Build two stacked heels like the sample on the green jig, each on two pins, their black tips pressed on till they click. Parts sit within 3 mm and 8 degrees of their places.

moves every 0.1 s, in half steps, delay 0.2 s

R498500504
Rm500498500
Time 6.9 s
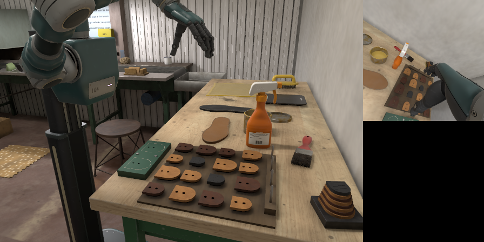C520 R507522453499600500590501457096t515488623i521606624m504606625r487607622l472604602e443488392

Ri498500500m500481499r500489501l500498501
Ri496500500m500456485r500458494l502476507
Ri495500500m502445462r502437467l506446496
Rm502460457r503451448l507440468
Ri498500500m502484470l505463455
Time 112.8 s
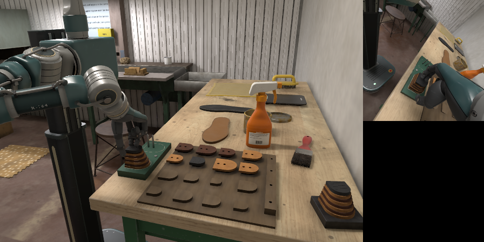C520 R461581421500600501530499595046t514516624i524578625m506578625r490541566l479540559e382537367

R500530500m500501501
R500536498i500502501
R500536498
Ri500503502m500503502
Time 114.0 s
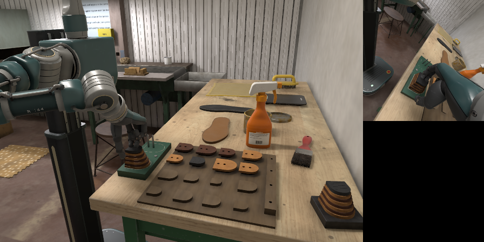C520 R461582421501600503531496595050t515513624i524578625m506578625r490540566l478539560e380537367

R583468510i501496500m500498499e592508492
R599488509498502500500i501492500m500492499e602518497
R611500508m500491499e611518504
R611506508e605518511
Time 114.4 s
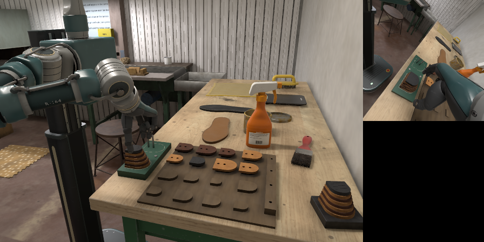C520 R471577421500600500530500595077t515505624i523595625m506598626r490540566l478539560e392538366

R609512510m500498500e601514517
R607520511
R605530509
R603536507
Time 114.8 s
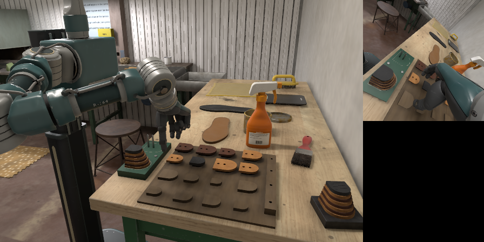C520 R493578423499600500531500595069t515505624i524589625m506589625r490540566l478539560e415541368

R601540507
R597540507
R579534507
R555524506e548504529
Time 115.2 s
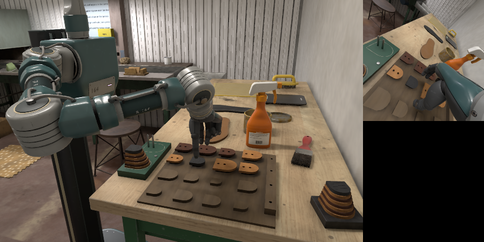C520 R514584424499600500531500595069t515505624i524589625m506589625r490540566l478539560e433545375

R526512504
R508502501
hold
hold
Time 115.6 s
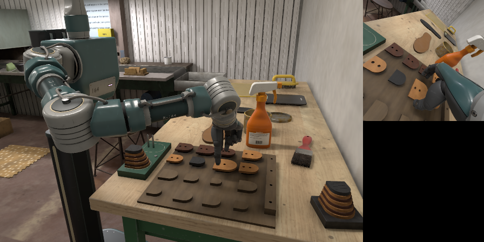C520 R527589425499600500531500595069t515505624i524589625m506589625r490540566l478539560e444546381

hold
R498514504
R496528502t500502500i500498500m500498500
R496536502t500505500i500497500r500500499
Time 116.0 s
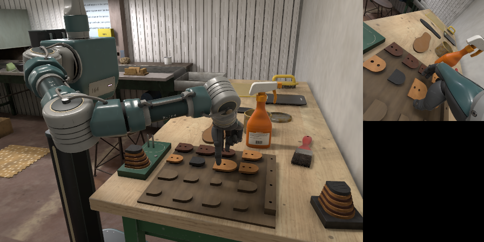C520 R527589425500600500531500595069t515505624i524589625m506589625r490540566l478539560e443546381

R496532502t500502500m500498500
R498522504500498500500t500505500i500494500m500495500
Rt500505500i500494500
Rt500505500i500495500m500495500
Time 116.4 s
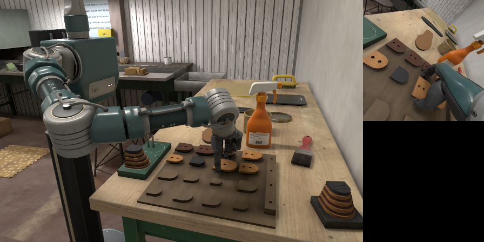C520 R526596425500600500531500595063t515508624i524586625m506587625r490540566l478539560e443550381

R498500502t500502500i500499500m500499500
Rt500506500i500497500m500498500r500500499l501501499
Rt501511499i499495500m500497499r500500497l501500497
Rt501512499m500496499l501500497
R498488504t501512499i499493500m500494499r500500497l501500497
R496466504r500500497l501500497
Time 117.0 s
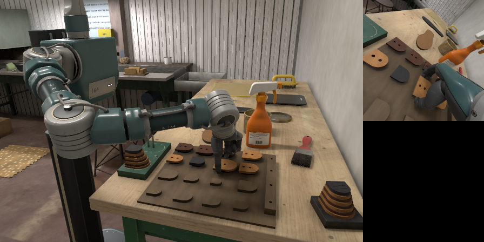C520 R526597425500600500531500595056t515511624i524582625m506583625r490540564l479539558e443550381

R477448516
R446448532r500500497l500500498e464476472
R417458550
R402466557t500512499r500501497l500501498
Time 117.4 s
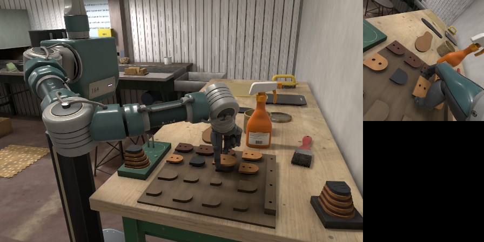C520 R525591426500600500531500595055t515512624i523582626m506582625r490540561l479539555e442548380

R400470561
R400472559
R400474561r499501499l500501499e446486476
R398478561
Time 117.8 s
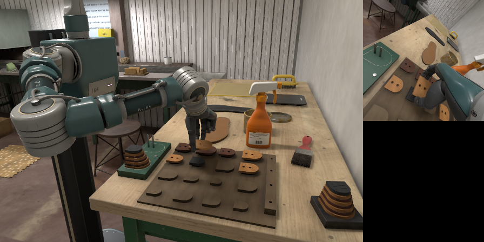C520 R507584436500600500531500595055t515512624i523582626m506582625r491540558l479540552e431545374

R398484561
R398492561r500502499l500501499
R411502552
R435514539
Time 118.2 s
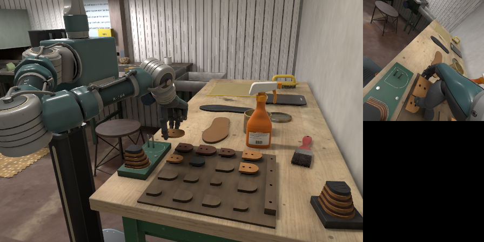C520 R486580447500600500531500595055t515512624i523582626m506582625r490541557l478541552e422543370

R462518525
hold
hold
hold
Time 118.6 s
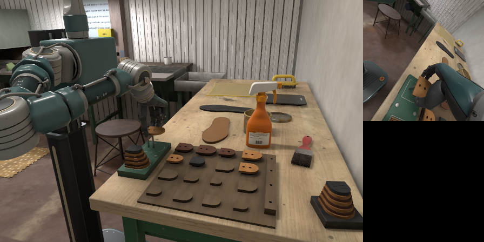C520 R472582455500600500531500595055t515512624i523582626m506582625r490543556l478542551e417544369

hold
R496504502
R494510500
R494514500
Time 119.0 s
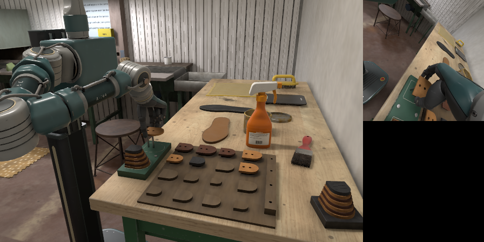C520 R472582455500600500531500595055t515512624i523582626m506582625r490543556l478542551e416544369

R498516500
R500526502
R500538502e490508499
R498546502
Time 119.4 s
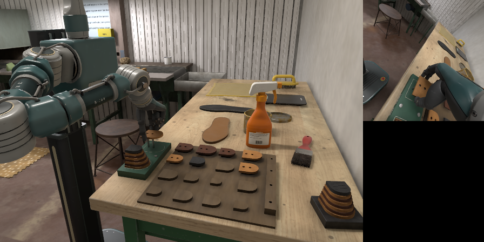C520 R471585455500600500531500595055t515512624i523582626m506582625r490543556l478542551e415545369

R498544502
R498530504
hold
hold
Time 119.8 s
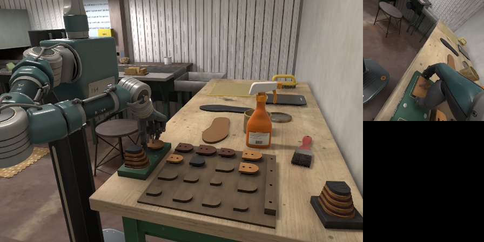C520 R471594455499600500531500595055t515512624i523582626m506582625r490543556l478542551e414548369

hold
Rt501506500i500497500m500497500
Rt501500500i500499500m500499500
Rt500499500i500501500m500501500
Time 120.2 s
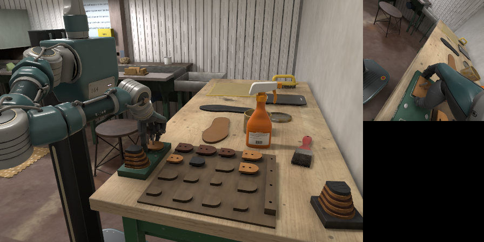C520 R471594455500600500531500595055t515512624i523582626m506582625r490543556l478542551e414549369

Rt500499500i500502500m500502500
Rt500499500i500503500m500503500
Rt500498500i500503500m500503500
Rt500496500i500506500m500504500r500500503l500499503
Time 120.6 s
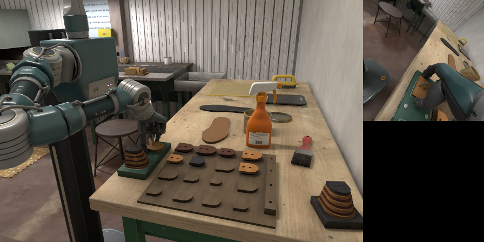C520 R471594455500600500531500595059t515509624i524583626m506584625r490543556l478542551e414549369

Ri500506500r500499504
Ri500505500r500498507l501498506
Ri500501500l500499503
R500486502i500498500r500501503l500500503
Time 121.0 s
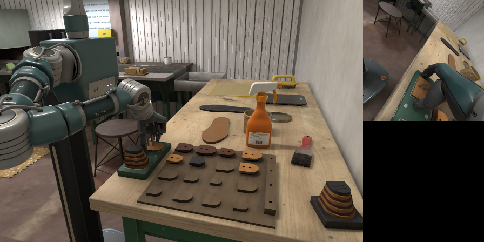C520 R471594455500600500531500595068t515506624i524590626m506588625r490542559l478541554e414549369

R500464502r500500502l500500502
R508442501t500501500i500501500r500499503l501499503
R522430500t500506500i500499500m500497500r500499501l501499501
R552442498t500501500m500499500r500499501l501500501
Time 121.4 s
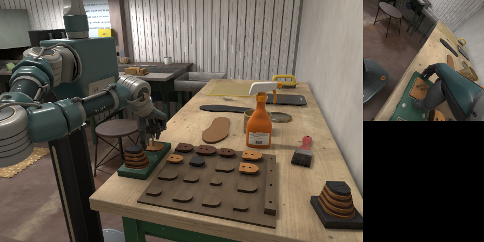C520 R471590455500600500531500595068t515505624i524589626m506588625r490541564l478540558e414547369

R586470494i500498500l500500501
R610498490r500500501
R617514488e570508527
R615524488e568510531
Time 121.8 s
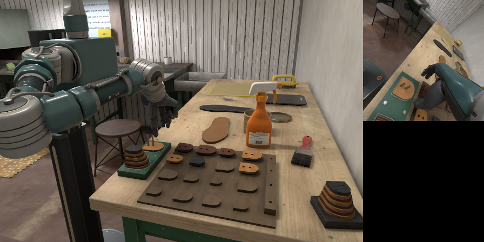C520 R484581453499600500531500595065t515507624i524588626m506587625r490540566l479539559e422544370

R610534490e564512534
R596536493
R574532495
R546520497
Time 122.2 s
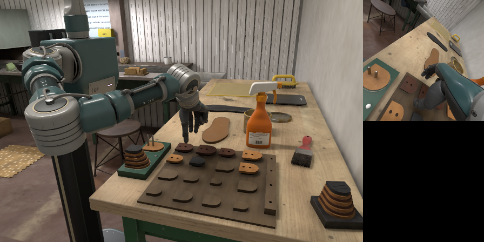C520 R507586451499600500531500595066t515507624i524588626m506587625r490540566l479539560e437546377

R520510499
hold
hold
hold
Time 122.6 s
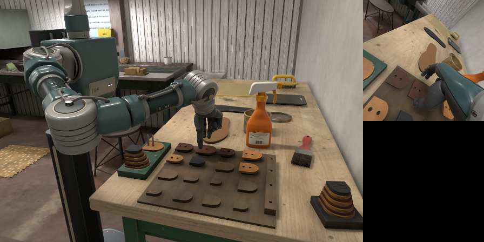C520 R516590450499600500531500595066t515507624i524588626m506587625r490540566l479539560e444548381

R496514502
R494528502t500502500i500498500m500499500
R494536500t500504500i500499500m500498500r500500499
R496530502t500508500i500497500m500496500r500500497l500500498
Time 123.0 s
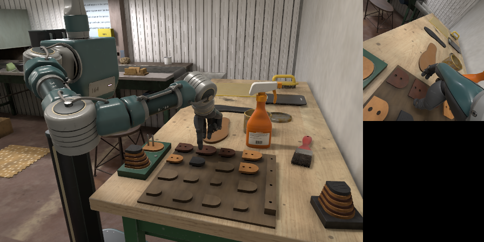C520 R515591450500600500531500595065t515507624i524587626m506587625r490540566l479539560e443548381

R498520502t500504500i500496500m500496500r499500500l501500500
Rt500504500i500496500m500495500r500500501
R500502502t500503500i500496500m500495500l500500501
Rt500499500i500495500m500501500
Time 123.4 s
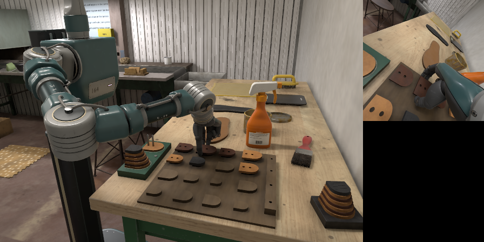C520 R515597450500600500531500595056t515512624i524584626m506583625r490540565l479539559e442552381

Rt500502500i500499500m500499500
Rt500508500i500499500m500497500r500500498l500500498
Rt501513499i500497500m500494499r500500497l501500497
R498488502i500496500r500500497
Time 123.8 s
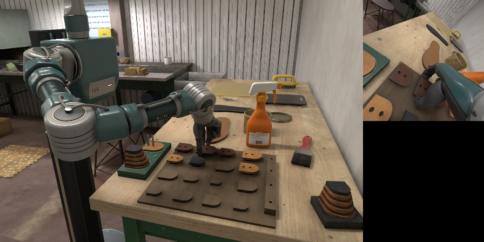C520 R515597450500600500531500595055t515512624i524582626m506582625r490540566l478539560e442552381

R496470504t501512499i499494500m500493499r500500497l501501497
R482452505r500500497
R453444509i499494499r500500497l500500498
R425446511i500494499r500500497l500500498e458474469
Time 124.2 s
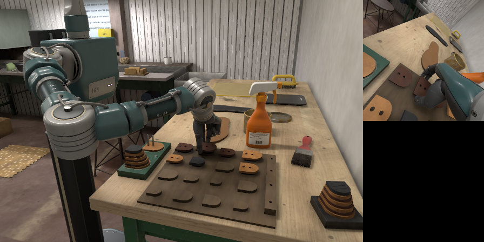C520 R515593450500600500531500595053t515514625i524582626m506581625r490540562l479540556e442551381

R407452514e447474466
R399462515m500494499r500501497l500501498e440480466
R395470517e436486468
R395480517e434486471
